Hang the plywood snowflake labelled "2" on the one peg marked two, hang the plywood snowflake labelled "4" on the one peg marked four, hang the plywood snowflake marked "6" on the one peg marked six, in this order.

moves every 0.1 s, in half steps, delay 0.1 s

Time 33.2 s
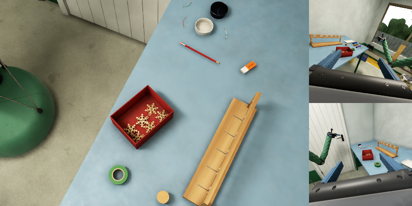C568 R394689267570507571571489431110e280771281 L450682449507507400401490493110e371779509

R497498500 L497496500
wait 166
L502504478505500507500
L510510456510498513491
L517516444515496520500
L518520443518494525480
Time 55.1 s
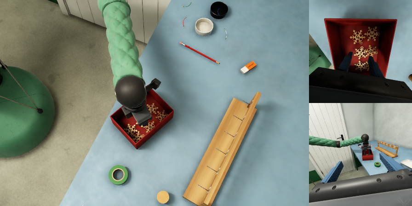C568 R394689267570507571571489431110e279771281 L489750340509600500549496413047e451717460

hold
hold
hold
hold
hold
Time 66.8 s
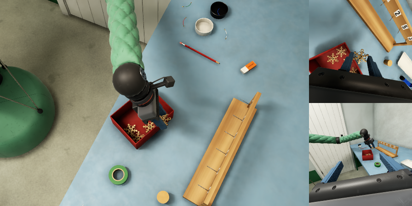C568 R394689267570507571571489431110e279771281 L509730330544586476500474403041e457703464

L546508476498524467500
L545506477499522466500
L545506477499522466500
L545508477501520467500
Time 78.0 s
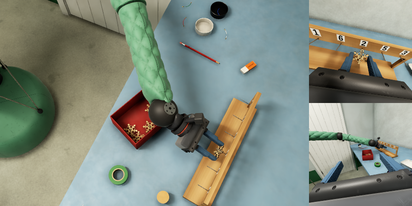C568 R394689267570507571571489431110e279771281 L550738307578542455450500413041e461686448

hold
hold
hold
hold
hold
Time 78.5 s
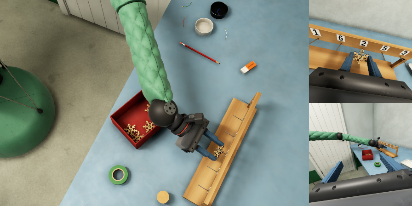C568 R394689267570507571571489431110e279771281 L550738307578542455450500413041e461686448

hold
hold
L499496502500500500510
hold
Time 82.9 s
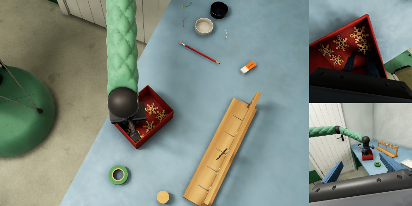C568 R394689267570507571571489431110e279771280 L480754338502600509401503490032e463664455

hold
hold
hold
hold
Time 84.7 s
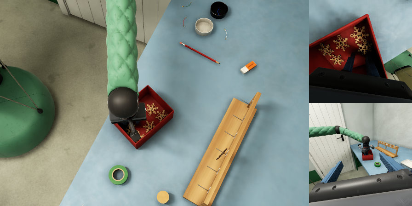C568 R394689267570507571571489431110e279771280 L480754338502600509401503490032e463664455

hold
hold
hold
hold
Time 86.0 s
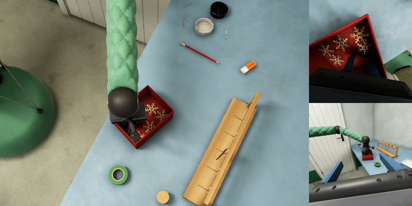C568 R394689267570507571571489431110e279771280 L480754338502600509401503490032e463664455

hold
hold
hold
hold
hold
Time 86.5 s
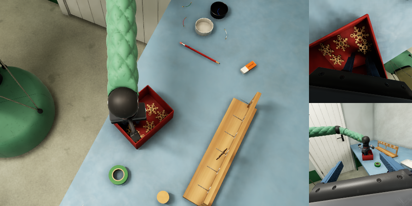C568 R394689267570507571571489431110e279771280 L480754338502600509401503490032e463664455

hold
hold
hold
hold
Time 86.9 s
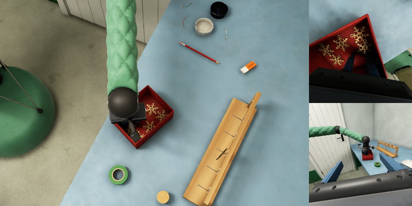C568 R394689267570507571571489431110e279771280 L480754338502600509401503490032e463664455

hold
hold
hold
hold
hold
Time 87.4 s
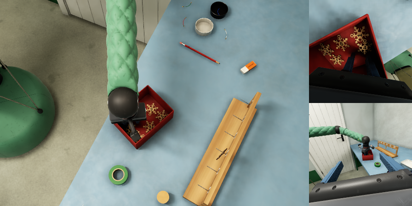C568 R394689267570507571571489431110e279771280 L480754338502600509401503490032e463664455

L497500500502500501500
L497504497502500504500
L497508497
L497506500500500503500
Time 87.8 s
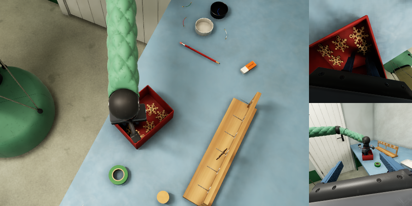C568 R394689267570507571571489431110e279771280 L480755337501600510400502490032e463664454

L499504502
L499504502
L499506502
L499504502
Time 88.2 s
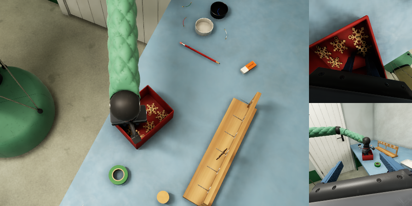C568 R394689267570507571571489431110e279771280 L480757337500600510400501490032e463666453

hold
L499498502
L499498502500500500496
hold
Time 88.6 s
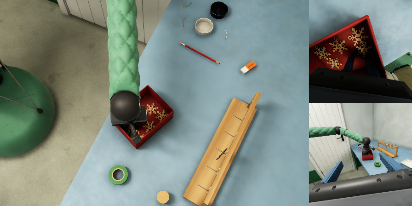C568 R394689267570507571571489431110e279771280 L480757337500600510400501490032e463666453

hold
L497498503500500500496
hold
L499498502500500500496
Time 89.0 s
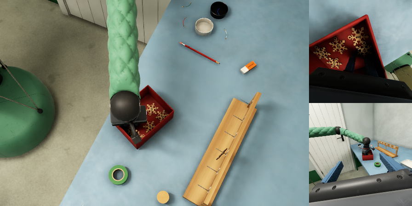C568 R394689267570507571571489431110e279771280 L480757337500600510400501490026e463666453

hold
hold
L499496502
L499490502
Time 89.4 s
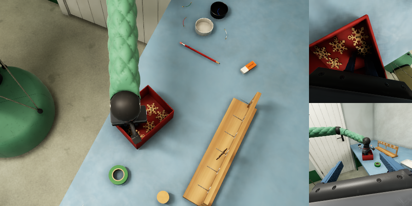C568 R394689267570507571571489431110e279771280 L480757337500599510400501490026e463666453

L499480502
L499470502
L499456502
L499442502
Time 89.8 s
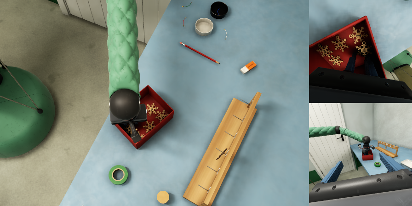C568 R394689267570507571571489431110e279771280 L480753337500600510400501490026e463665454

L499432502
L499430502
L497438500
L499450502
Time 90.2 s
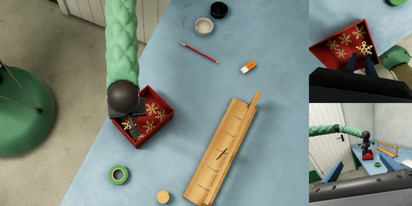C568 R394689267570507571571489431110e279771280 L480740338500600510400501491026e463659455

L499470502
hold
Le500500484
hold
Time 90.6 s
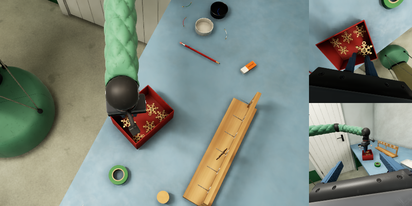C568 R394689267570507571571489431110e279771280 L480735337500599510400501490026e463656456

L499496502
hold
hold
hold
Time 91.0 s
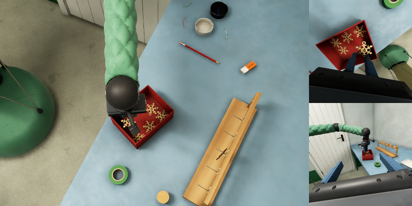C568 R394689267570507571571489431110e279771281 L480735337500599510400501490026e463655456

hold
hold
hold
hold
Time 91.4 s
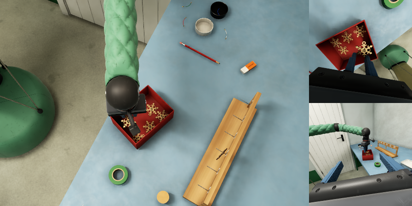C568 R394689267570507571571489431110e279771281 L480735337500599510400501490026e463655456

hold
hold
hold
hold
hold
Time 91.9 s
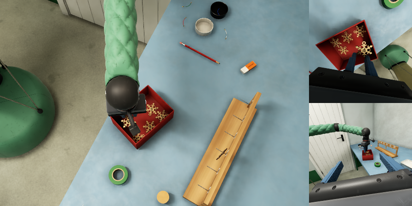C568 R394689267570507571571489431110e279771281 L480735337500599510400501490026e463656456

hold
hold
hold
hold
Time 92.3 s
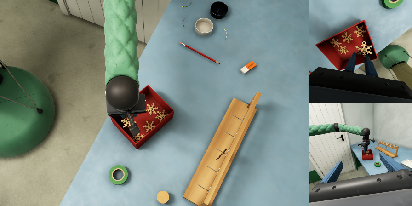C568 R394689267570507571571489431110e279771281 L480735337500599510400501490026e463656456

hold
hold
hold
hold
hold
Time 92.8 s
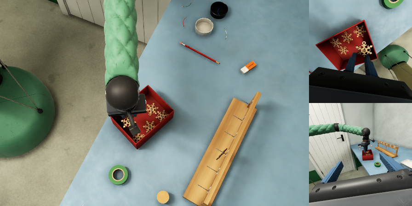C568 R394689267570507571571489431110e279771281 L480735337500599510400501490026e463656456

hold
hold
hold
hold
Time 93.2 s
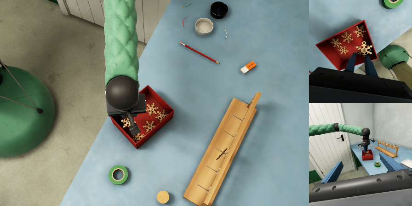C568 R394689267570507571571489431110e279771281 L480735337500599510400501490026e463656456

hold
hold
hold
hold
hold
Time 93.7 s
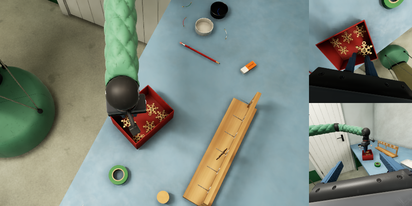C568 R394689267570507571571489431110e279771281 L480735337500599510400501490026e463656456

hold
hold
hold
hold
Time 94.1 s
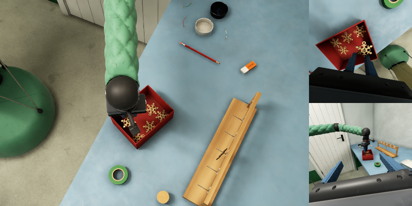C568 R394689267570507571571489431110e279771281 L480735337500599510400501490026e463656456

hold
hold
hold
hold
hold
